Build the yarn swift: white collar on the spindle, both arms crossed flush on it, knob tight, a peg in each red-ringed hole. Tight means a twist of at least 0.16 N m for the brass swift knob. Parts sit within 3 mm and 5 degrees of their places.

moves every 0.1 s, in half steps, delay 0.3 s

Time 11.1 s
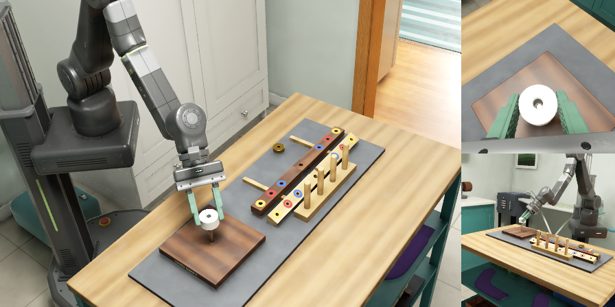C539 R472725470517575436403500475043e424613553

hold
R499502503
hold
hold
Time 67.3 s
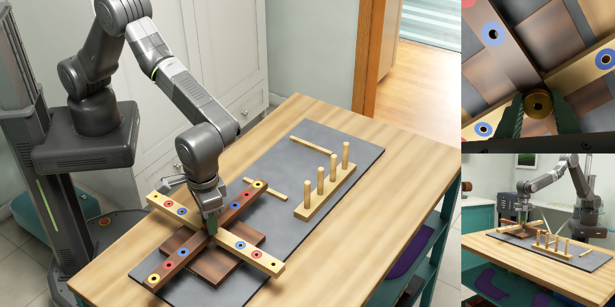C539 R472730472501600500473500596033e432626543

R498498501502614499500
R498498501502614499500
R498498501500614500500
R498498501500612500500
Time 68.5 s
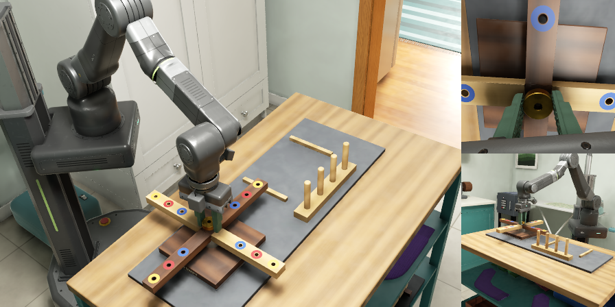C539 R472730472500600500579500438033e433626543

R496498502499612498500
R496498502500612500500
R496498502500606500500
R496498502500568500500
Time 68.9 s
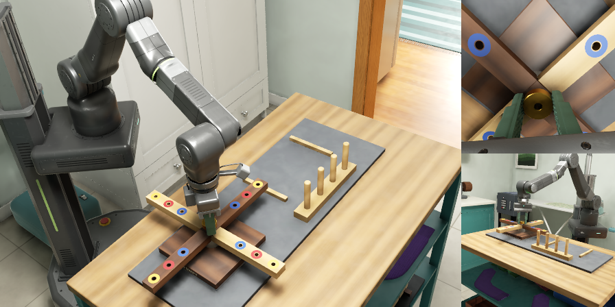C539 R472730472500600500507500400033e433626543

R496498502500526500500
hold
hold
R496498502500498500510
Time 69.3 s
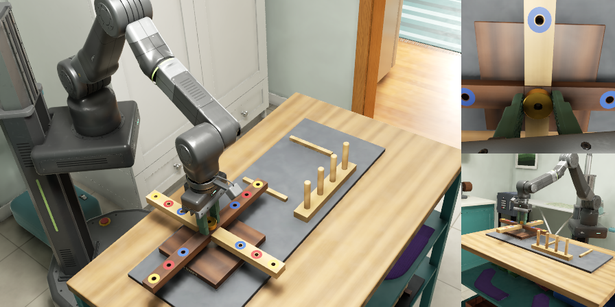C539 R472730471500600500441500419033e433626543

R496498502500498500509
hold
hold
R499498503500492500500
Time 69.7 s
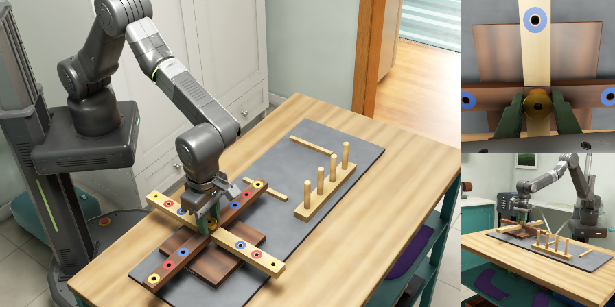C539 R472730471500600500440500420034e433626543

R499498503500454500500
R498498501498412501500
R498498501498390501500
R499498503500386500500
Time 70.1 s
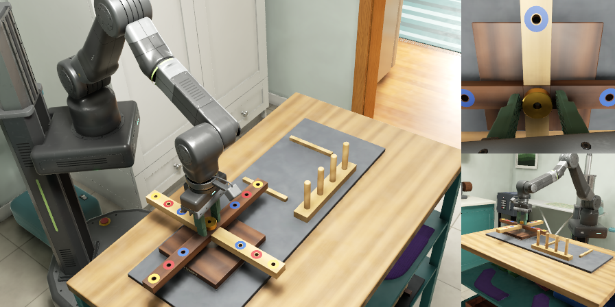C539 R471730471500600500445500417042e432626543

R499498503500386500500
R498498501500388500500
R496498502500388500500
R496498502500386500500
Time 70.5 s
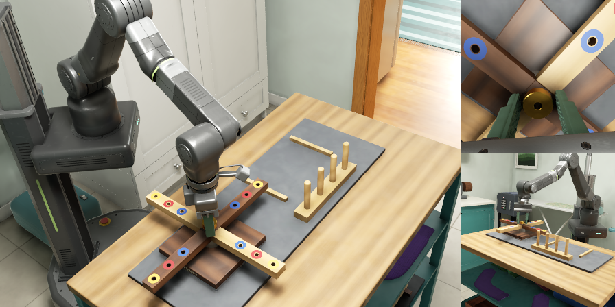C539 R472730471500600500521500402042e433626543

R499498503500386500500
R499498503500386500500
R499498503500386500500
R498498501500388500500
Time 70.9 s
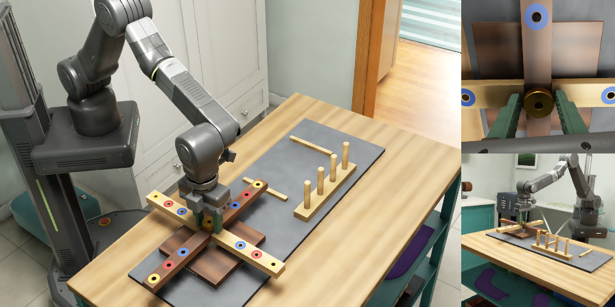C539 R471730471500600500586500449042e433626543

R498498501500388500500
R498498501500386500500
R497498504500386500500
R497498504500386500500
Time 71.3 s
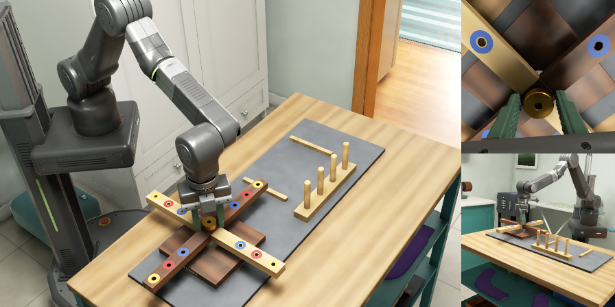C539 R472730471500600500596500530042e433626543

R498498501500386500500
R498498501500386500500
R498498501500388500500
R499498503497388499500
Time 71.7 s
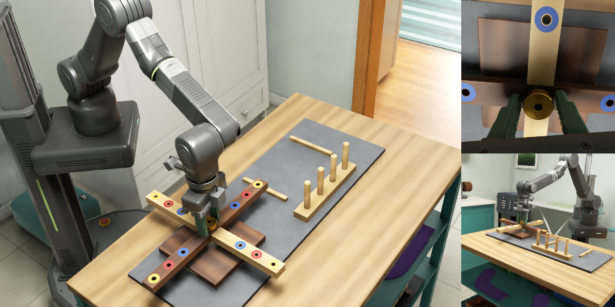C539 R471730472500600500542500591042e433626543

R499498503497386499500
R497498504500386500500
R498498501500386500500
R498498501500386500500
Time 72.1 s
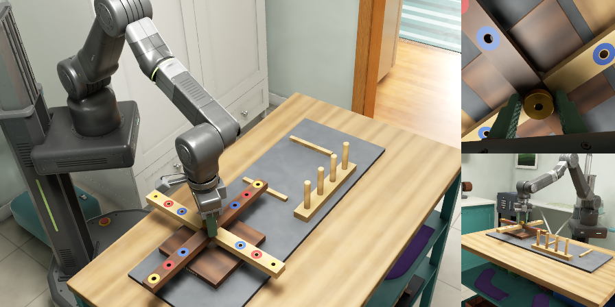C539 R472730471500600500461500592042e433626543

R498498501500388500500
R498498501500388500500
R498498501500386500500
R497498504499394498500
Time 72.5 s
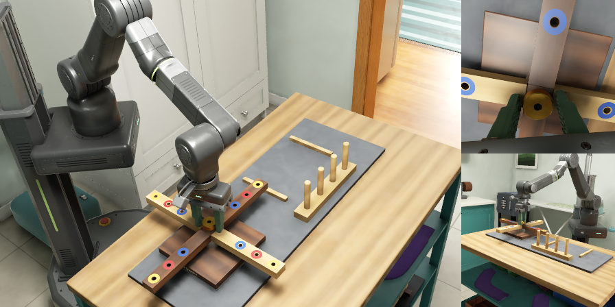C539 R472730471500600500405500532042e433626543

R497498504499432498500
hold
hold
R498498501500500500460
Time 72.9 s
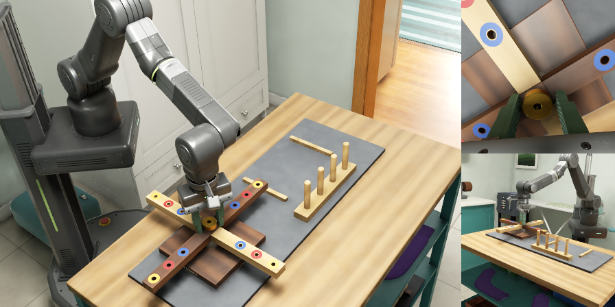C539 R471730472500600500410500457042e433626542

R498498501500500500460
R499498503500500500460
R499498503
R499498503500500500460
hold
R496498502498508501500
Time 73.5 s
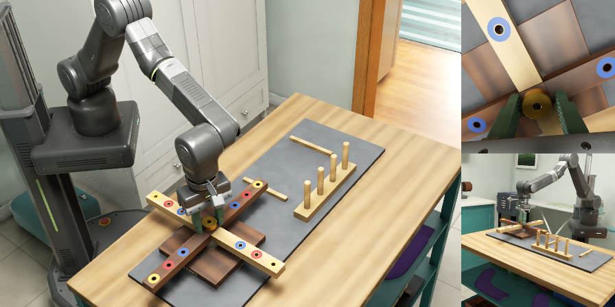C539 R471730471500600500412500452041e432626542

R496498502498548501500
R496498502500588500500
R496498502500608500500
R496498502500614500500
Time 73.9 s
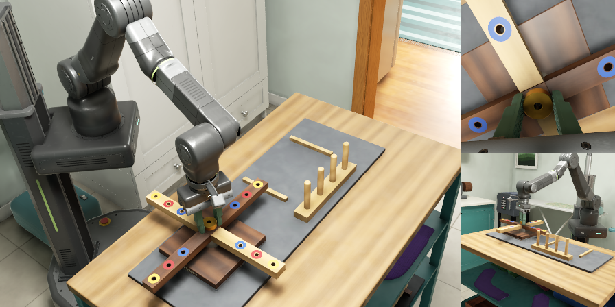C539 R472730472500600500411500454033e433626543

R496498502500614500500
R496498502500614500500
R496498502500614500500
R496498502500614500500
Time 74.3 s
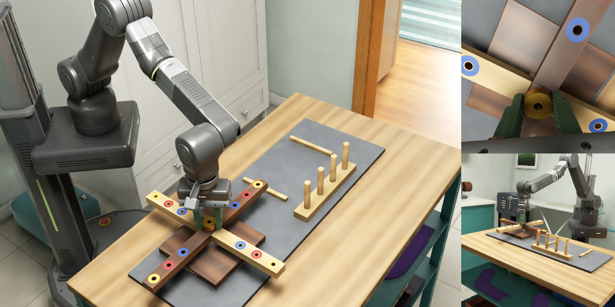C539 R472730472500600500403500525033e432626543

R496498502500614500500
R496498502500614500500
R496498502502614499500
R496498502500614500500
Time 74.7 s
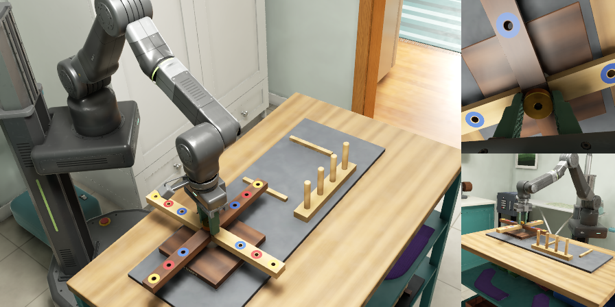C539 R472731472500600500454500589033e433626543

R496498502500614500500
R496498502500612500500
R496498502500612500500
R496498502500614500500
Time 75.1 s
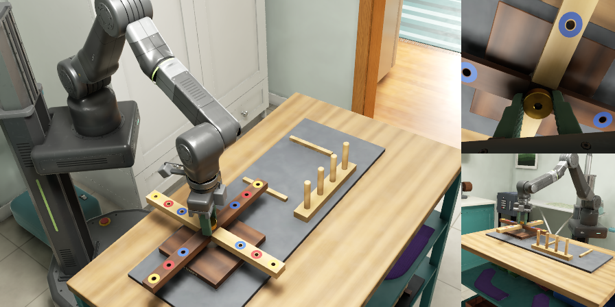C539 R472731472500600500535500594033e433626543

R496498502500614500500
R496498502499614498500
R496498502499614498500
R496498502500614500500
